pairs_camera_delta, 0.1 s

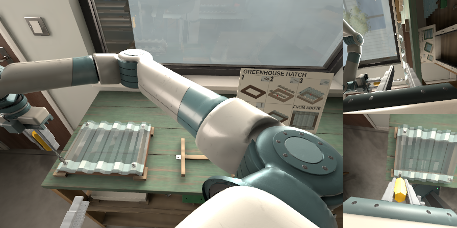R -423 111 550, -1 72 70, 100 6 -5, 28. L -295 292 520, 4 -70 71, 0 71 70, 40. Base. Head -45 44. Camera 639, 0 -72 -70

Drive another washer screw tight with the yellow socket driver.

R: position x=+1 y=-1 z=-1 rotation rx=+0.1 ry=-25.4 rz=-24.8 grip=-28 | L: position x=+0 y=+0 z=+0 rotation rx=+0.0 ry=-0.1 rz=+0.0 | base forward=+0 left=+0 turn_left=+0.0
